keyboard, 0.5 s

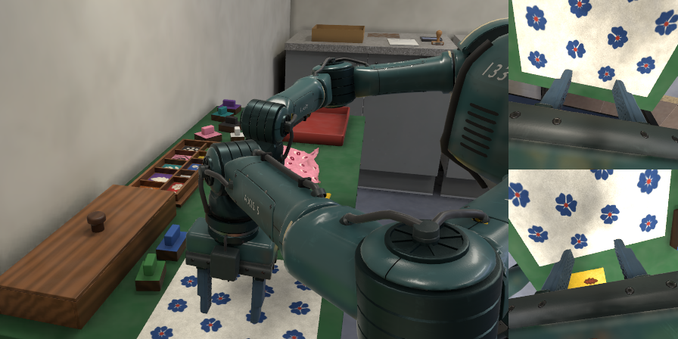R 6 429 700, -6 100 1, -97 -6 22, 59. L -31 430 523, -4 100 2, 97 5 -23, 59. Base. Camera 490, 0 40 92, 100 0 0

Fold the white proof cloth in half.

R> a8 f35 k1 q1 l3 L> a6 f34 s1 q1 l2
